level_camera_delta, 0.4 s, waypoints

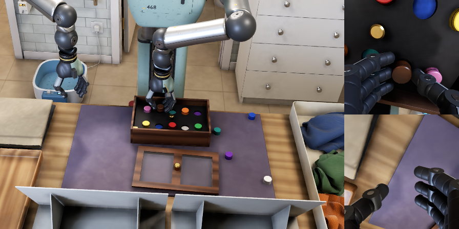R -306 1130 1422, 0 100 0, 86 0 51, 35, tips 0 -27 145, 23 26 147, 0 26 147, -23 25 147. L 22 1229 1487, 0 100 1, -98 0 -21, 23, tips 0 21 145, 23 -18 147, 0 -19 147, -23 -18 147. Base. Camera 1314, 4 65 76, 100 -6 0

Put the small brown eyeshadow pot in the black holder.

R500500500500500500500i500500500m500500500r500500500 L499502500500500500485t500493498i500500500m500510496r500500500 B500500500
